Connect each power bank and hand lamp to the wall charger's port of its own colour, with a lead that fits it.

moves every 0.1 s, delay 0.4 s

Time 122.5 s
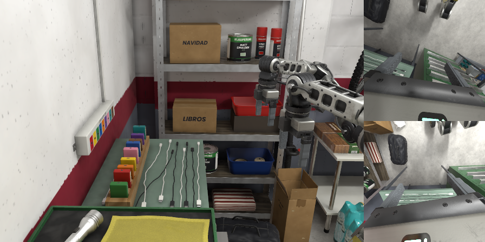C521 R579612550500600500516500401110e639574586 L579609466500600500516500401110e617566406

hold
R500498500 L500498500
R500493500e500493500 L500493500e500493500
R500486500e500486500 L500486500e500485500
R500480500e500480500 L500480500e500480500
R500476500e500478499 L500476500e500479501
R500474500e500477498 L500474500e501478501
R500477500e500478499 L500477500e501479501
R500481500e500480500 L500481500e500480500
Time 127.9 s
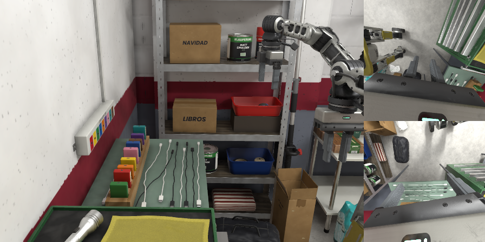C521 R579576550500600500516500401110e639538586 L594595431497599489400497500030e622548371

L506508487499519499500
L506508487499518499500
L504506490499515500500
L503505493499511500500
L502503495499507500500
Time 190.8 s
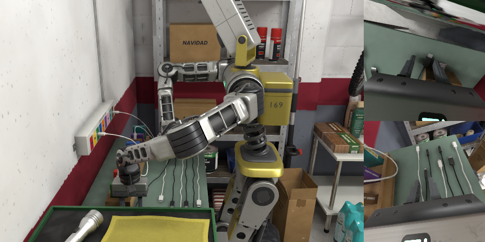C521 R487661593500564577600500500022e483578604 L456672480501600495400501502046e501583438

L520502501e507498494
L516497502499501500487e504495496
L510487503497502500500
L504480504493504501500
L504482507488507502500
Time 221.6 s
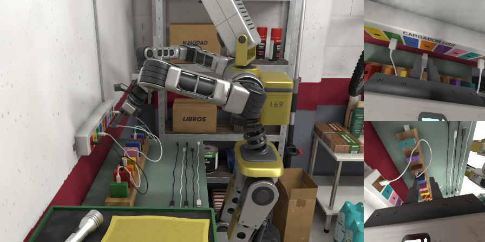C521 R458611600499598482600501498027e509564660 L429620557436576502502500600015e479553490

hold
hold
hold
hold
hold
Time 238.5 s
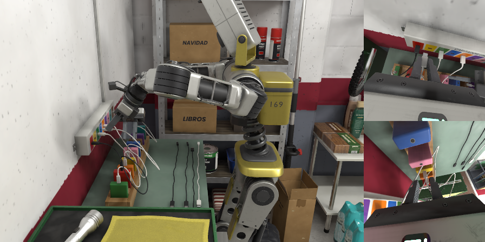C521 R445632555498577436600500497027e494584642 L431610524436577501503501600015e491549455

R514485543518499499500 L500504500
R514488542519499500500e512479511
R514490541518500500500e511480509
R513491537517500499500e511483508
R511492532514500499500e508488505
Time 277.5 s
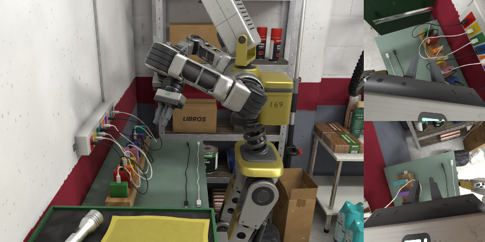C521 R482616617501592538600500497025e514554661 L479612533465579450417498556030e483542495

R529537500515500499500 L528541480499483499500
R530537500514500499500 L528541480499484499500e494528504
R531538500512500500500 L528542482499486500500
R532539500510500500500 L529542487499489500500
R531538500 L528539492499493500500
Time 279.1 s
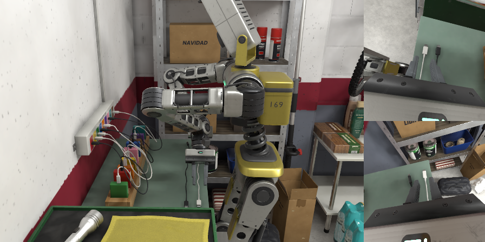C521 R520661617501564577600500498025e490590630 L515662512496577436400500506030e477579503

R500518523500501500500 L498518478e502524470
R500516515500501500500 L499517484e503524472
R501514508 L500514492e503517486
R500508503 L500508497
hold
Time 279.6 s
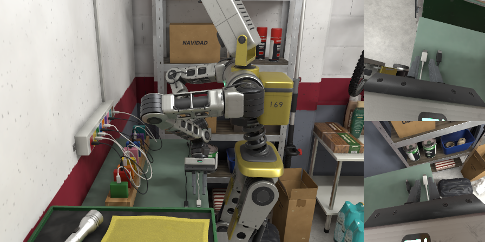C521 R520668627503564577600500497020e492590636 L514668503496577436400500506024e476582497

R500501500499500500480 L500501500500500500476
hold
R500501501500500500500
hold
hold
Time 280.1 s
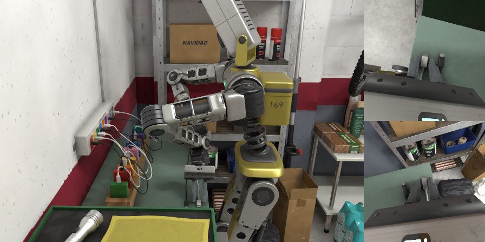C521 R520672630503564577600500496018e494592638 L514673500496577436400500506024e477590490

hold
hold
hold
hold
hold
R499486498 L499487502
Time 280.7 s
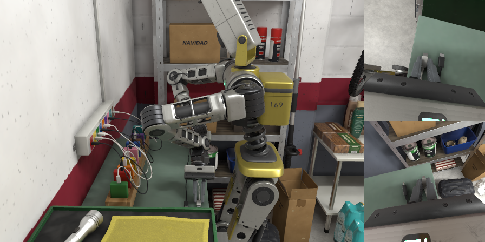C521 R520672630503564577600500496011e494592638 L514673500496577436400500506015e477590490

R496472496498500500500e498476506 L496472505
R485464496494500500500 L486463510500502500500
R473463498490500500500 L476462514500505500500
R465463499486500500500 L470462516499507500500
R462464499485500501500e535462542 L468463517499507500500
R462465498484500501500e540472540 L466463519500509500500
R463466499483500500500e540477533 L466463522500511500500
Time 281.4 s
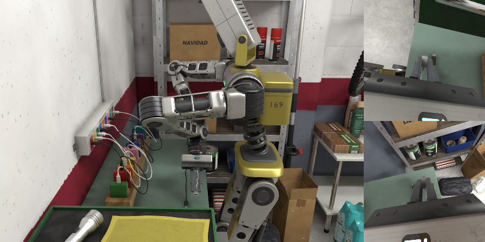C521 R515660628503569572600500496011e494582642 L510661503495577436400500508015e476582489

R466467499482500500500 L467464524500513501500
R469469499482499501500 L469466526500514501500e507463516
R471472498482499501500 L471467528500516500500e509463518
R474474498481500501500 L472468529500517500500e509471514
R475475498481500501500 L472469528500517500500e512470514
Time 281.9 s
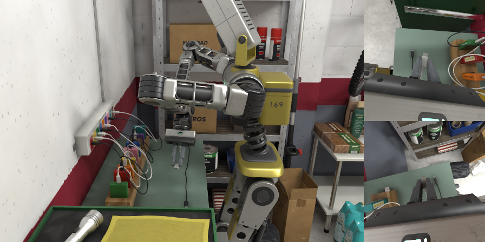C521 R495641628503588548600499496011e512562661 L492640514484577438403500525015e477564489

R475475498481500501500 L473469529500517500500e512471513
R476476498481499501500 L474470530500518500500e510480509
R476477498482499501500 L473471529500518501500
R476481498482500500500 L474474527500519501500
R477485498483500500500 L476478527500519500500
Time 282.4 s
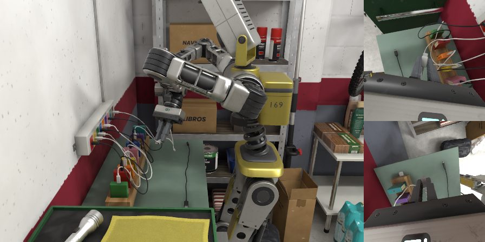C521 R480626627501599514600500496011e528559670 L476622529466577445415500553015e481546497

R478490498484500501500 L479484526500519500500
R478493498484500501500 L480488525500519500500
R480497498485500500500 L482491523500519500500
R480500498486500500500 L483494522500519500500
R481502498486500501500 L484497521500519501500
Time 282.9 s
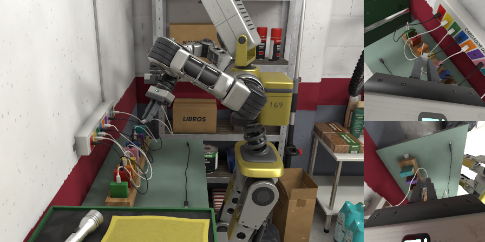C521 R468615626500598480600500497011e531561672 L463608545450577460438500579015e485539500

R481504498487500501500e490504496 L485499521501519501500
R481506496487500501500 L486500520501519500500
R482509494488500500500 L485500519500519500500
R484517488489500500500 L484501518500518500500
R485524481490500501500 L484501516500515500500
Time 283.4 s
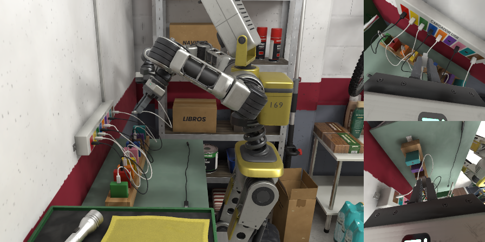C521 R458614625499590456600500498011e527564671 L454605556439576478466501594015e485539500

R490530476493500501500 L487501510500509500500
R496532473 L490501504500504500500
R499532472e490508493 L492502501
R500531475e488507492 L493501500
R500524481 L494501500
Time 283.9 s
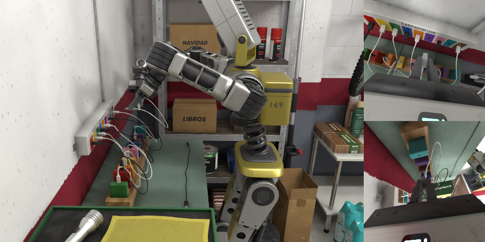C521 R448624618499577437600500498011e519569667 L445605567436576500501501600015e484542498

R500516487 L496501500
R500507494
hold
hold
hold
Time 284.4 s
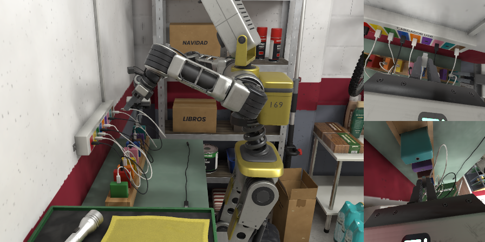C521 R447639606498577436600500498011e513575664 L441606567436577501503500600015e483543498

hold
hold
hold
hold
hold
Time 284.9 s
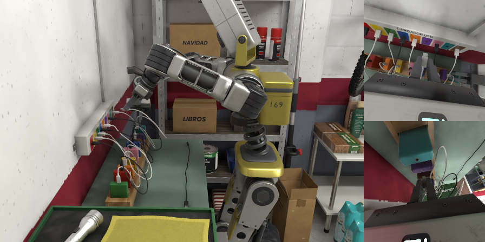C521 R447640605498577436600500498011e512575663 L441606567436576501503500600015e483544498

hold
R500508499500501499500
R500515499
R500516499
R500513500
R500512501501500500500
R500516501503500500500
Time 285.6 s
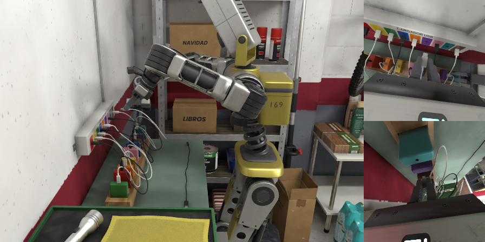C521 R447641605498577436600500497011e512576663 L441606567436576501502500600015e483544498

R500516501
hold
hold
hold
hold
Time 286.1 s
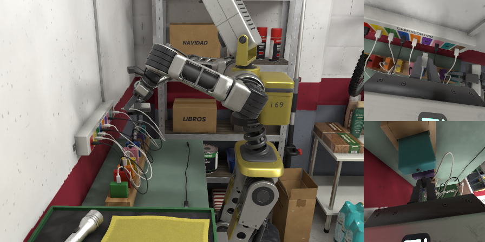C521 R447645604498576435600500497011e511579662 L442605567435576501502500600015e483544498

hold
hold
hold
hold
hold
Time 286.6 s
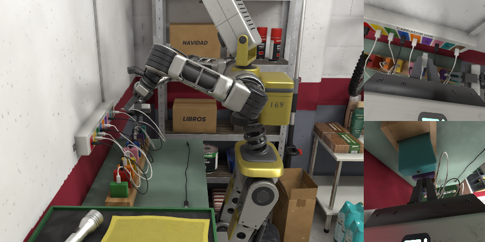C521 R447646604498577436600500497011e511579662 L442606567435576501503500600015e483544498

hold
hold
R500507501501500499500
R500504500
R500502500
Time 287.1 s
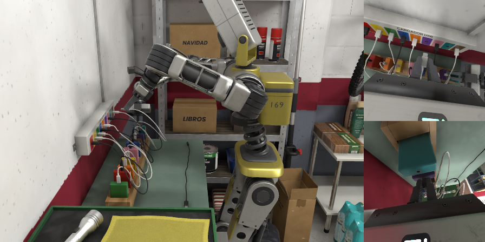C521 R447646604498577436600500497011e511579662 L442605567435576501503500600015e483544498

R500501500500500500516
hold
hold
hold
R501498501 L498501500
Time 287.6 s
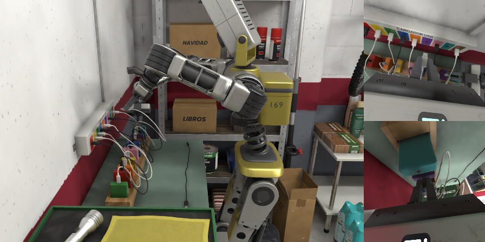C521 R447646604499577436600500498011e511579662 L441606567436576501502501600015e483544498

R501490508e503492503 L486506501
R500480517 L475512501501500500500
R500471525 L476522501
R501466529 L482529500
R501462531501500500500 L489527501
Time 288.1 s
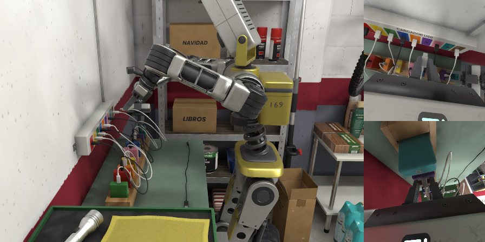C521 R447646605499576435600500498027e511579662 L440606567436576501503500600015e483544498

R502461530503500500500e512483507 L495520501
R506465523508500499500e511479505 L499511500
R510470514513500499500
R512477504517500499500
R513484497518500499500
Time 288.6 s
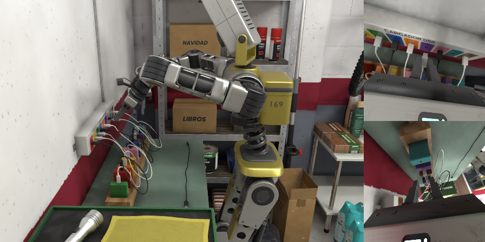C521 R447628619498577436600500497027e517573667 L430618568436576502502500600015e479552500

R513488494517499499500
R511490493517499500500
R510491494515500500500
R509493495513500500500
R507495497509500500500e498487495
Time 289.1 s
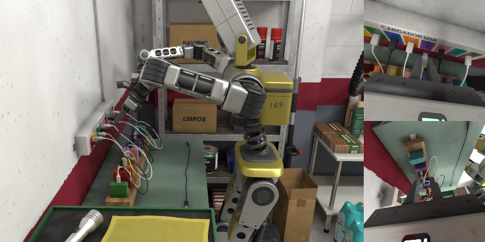C521 R453615624499591459600499497027e522563668 L430620568436576502502500600015e479554500

R504497498505500500500e498491496
hold
hold
hold
R500500499 L491501500
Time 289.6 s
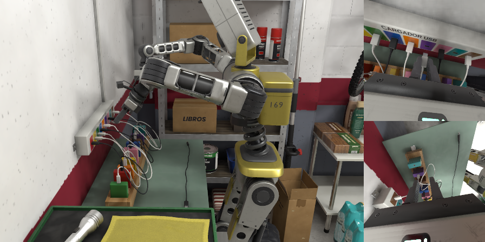C521 R458611621499598481600500497027e521555666 L430620568436576502502500600015e479554500

L483501501
L483501501
L486500500499500501500
L486501500
L483501500500500503500
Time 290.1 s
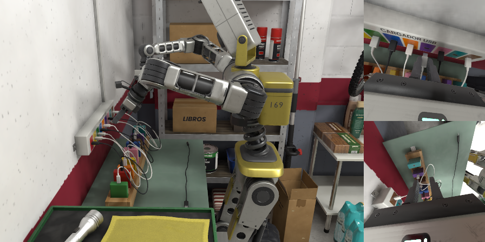C521 R458611621499598482600500497027e521555666 L427620568436576502502500600015e479554500

L484501500
hold
hold
hold
L492500500501500501500
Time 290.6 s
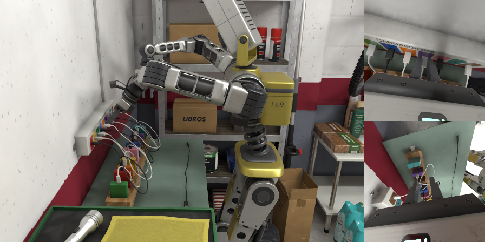C521 R459610621499598482600500497027e521555666 L423620568435576501502501600015e479557502

L496500500
L498500500501500501500
L499500500500500501511
hold
L499500500500500500500
hold
L502498500
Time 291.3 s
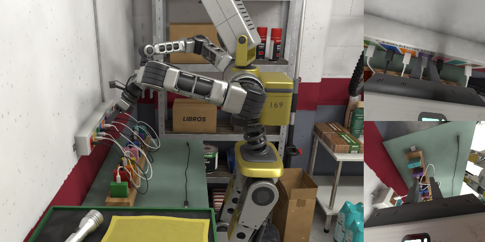C521 R458611621499598482600500497027e521555666 L423620568436577501502500600015e478557502

L510489500
L520478499500499500500e505480495
L528471496501493499500e507476496
L531471493502487498500e508478498
R500500500501500500500 L528478490503483497500e507483500
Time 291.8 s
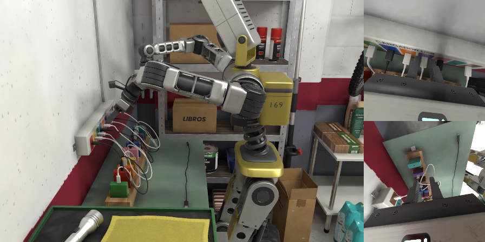C521 R458611621499598482600500497027e521555666 L423620568436577501502500600026e479557502

R501500500501500500497 L525485487503482496504
R504500499503499500500 L525490484502481497500
R508500499506499500500 L526493481501481498500
R513500499509499500500 L529497476501481498500
R516500498511499500500 L532500471500480499500
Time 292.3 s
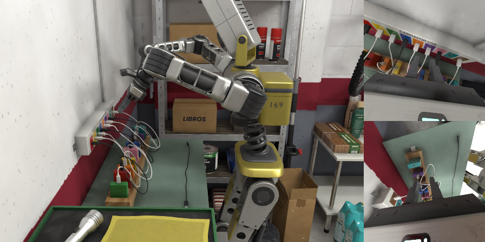C521 R458611621499598482600500497027e521555666 L435607566437578495490498599026e482546500

R520500497514498501500 L535502467499480499500e504490491
R523500497516498501500 L537504465499481499500
R524501497517498501500 L538507464498481500500
R523504497517498500500 L537510464498480500500e503496491
R524509498517498500500 L535514466498480499500e506490495
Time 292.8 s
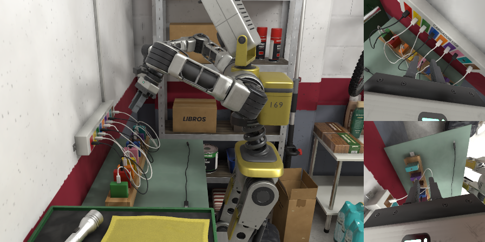C521 R463611620500600495600500499024e522553665 L451603553446581475452496588030e484542497

R524513498517498501500 L534519468498481499500e505492499
R525520498517498501500 L532526471498481499500e499501501
R525526498517498500500 L530532474498480500500e492513502
R525533498517498500500 L527538477498480500500e489520505
R526538498517498501500 L526542479499481499500e489524507
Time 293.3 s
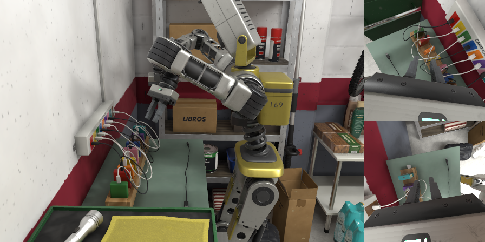C521 R476613618498596526600502503024e519547661 L471608534459580456424497565030e486537492

R526540498516498501500 L525544480499481499500e487530503
R526541497516499501500 L524546480499481500500e486537500
R525542498515499500500 L523547481499482500500
R525543498513499500500 L522547484499485500500
R523543499509499501500 L520546490499489500500
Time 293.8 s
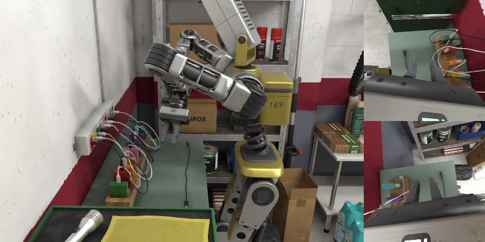C521 R490628617494583556600501508024e505547649 L487626520478578442406499534030e482544494

R520542499505499501500e487541472 L517543495499494500500
R515533500 L512533498500498500500
R510522499 L507521500
R505510499 L503510500
R501503500 L501503500
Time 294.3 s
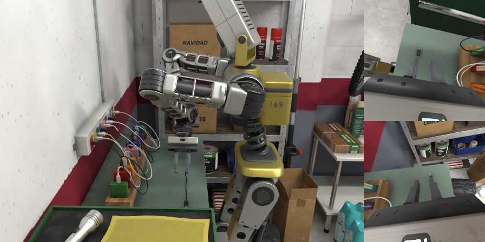C521 R503651616492566575599500511024e487568626 L499651511497577436400500505030e477564496

hold
hold
hold
R498507511500500499494 L499508489500500500494
R496515522e506509520 L499516478e500523470
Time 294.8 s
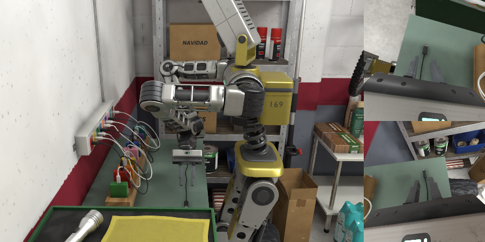C521 R508662616491564576599500511024e485578621 L503662511498577436400500503030e476573499

R496519525e510517530 L499519474e502532459
R496518522e513520532 L499518476e505529463
R498516516e513520526 L500516484e505521478
R499514509e510518516 L500514492e504515488
R500508503e506511507 L500508497e502509494
L500503499
